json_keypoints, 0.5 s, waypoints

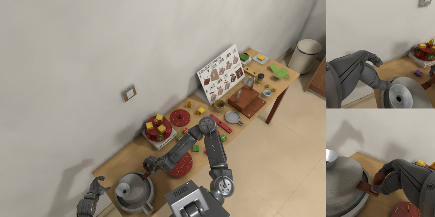R 462 -23 955, 6 42 -90, 100 -4 5, 20, tips 13 21 105, 20 54 105, 5 54 106, -9 36 47, -18 35 43. L 504 202 1071, 0 -58 -82, -100 0 -1, 52, tips 13 -7 105, 20 -72 106, 6 -71 105, -8 -33 56, -18 -33 50. Base. Camera -67 109 2257, 50 -30 -81, -65 -76 -11
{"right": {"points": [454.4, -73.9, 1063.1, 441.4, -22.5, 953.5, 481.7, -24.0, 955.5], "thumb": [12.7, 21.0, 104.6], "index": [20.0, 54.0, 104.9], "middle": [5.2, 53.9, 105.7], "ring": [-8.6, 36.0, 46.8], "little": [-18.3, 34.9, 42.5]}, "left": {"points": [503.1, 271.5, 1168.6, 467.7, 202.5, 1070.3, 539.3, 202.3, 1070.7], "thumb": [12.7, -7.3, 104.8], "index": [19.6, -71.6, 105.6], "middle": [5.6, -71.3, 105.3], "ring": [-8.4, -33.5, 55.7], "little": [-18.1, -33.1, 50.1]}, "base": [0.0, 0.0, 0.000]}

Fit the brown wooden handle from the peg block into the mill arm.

{"right": {"points": [454.3, -73.0, 1051.3, 448.7, -21.9, 942.2, 474.3, -22.8, 943.4], "thumb": [13.6, 37.5, 100.4], "index": [19.0, 47.1, 102.9], "middle": [5.4, 45.2, 102.8], "ring": [-8.7, 36.2, 46.5], "little": [-17.8, 34.1, 43.3]}, "left": {"points": [503.2, 271.3, 1168.7, 467.7, 202.4, 1070.3, 539.4, 202.2, 1070.7], "thumb": [12.8, -7.4, 104.8], "index": [19.6, -71.7, 105.6], "middle": [5.5, -71.5, 105.3], "ring": [-8.4, -33.7, 55.0], "little": [-17.8, -32.7, 50.0]}}
